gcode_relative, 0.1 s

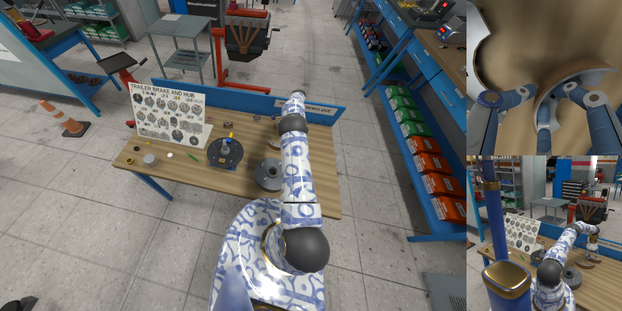R 696 19 852, 0 -1 -100, 96 -29 0, 25, tips 0 -20 146, 18 10 147, -18 10 146. Base. Head 14 59. Camera 6 168 1598, 50 13 -85, 25 -97 0

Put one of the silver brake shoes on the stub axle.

G91 G1 X0.0 Y0.0 Z0.0 A0.0 B0.0 C0.0 S19.0
M100 (thumb) 0.0 2.7 0.0
M100 (index) -2.1 -1.1 0.1
M100 (middle) 2.1 -1.1 0.1
